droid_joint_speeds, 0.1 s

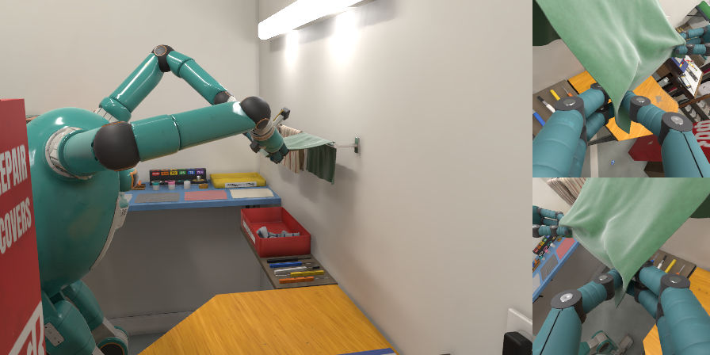R joints 80 93 -44 97 -37 55 -108, 555 -236 1099, 34 81 -49, 67 -57 -48, 0, tips 0 -5 146, 12 4 147, -12 4 147. L joints 163 56 -141 109 -127 -17 15, 551 -17 1098, 36 -79 -50, -66 -59 46, 0, tips 0 6 147, 12 -4 148, -12 -3 148. Torso joints 414. Base. Camera 311 -1525 1276, 17 97 -18, 99 -17 0

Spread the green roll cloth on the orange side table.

[-0.01, 0.01, 0.00, 0.02, 0.01, -0.01, 0.00, 1.00, 0.000, 0.000, 0.000, 0.000, 0.000, 0.000, 0.000, 0.000, 0.000, 0.11, 0.04, 0.09, 0.20, 0.13, 0.44, -0.01, 1.00, 0.000, 0.000, 0.000, 0.000, 0.000, 0.000, 0.000, 0.000, 0.000, 0.000, 0.000, 0.000, 0.00]
